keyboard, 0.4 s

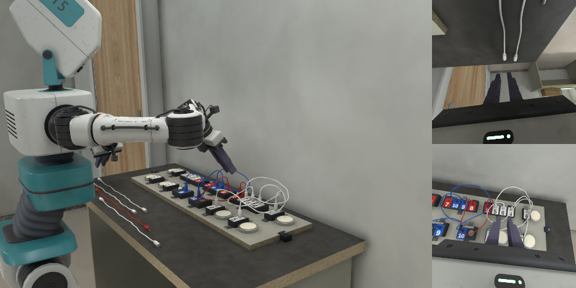R 36 374 1342, 48 82 31, 56 -2 -83, 18. L -552 469 1835, -44 65 62, -78 6 -62, 19. Base. Camera 554, -1 21 98, 100 3 0

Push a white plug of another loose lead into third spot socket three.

L> a5 f28 i2 e3 j5
